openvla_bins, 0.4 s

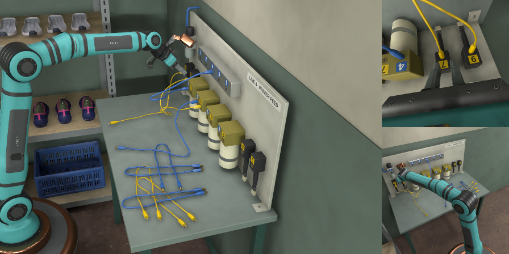R -38 -260 1898, 62 49 61, -36 -50 78, 22. Camera 983, 2 -85 -53

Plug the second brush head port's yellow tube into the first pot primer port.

82 109 124 119 35 88 52
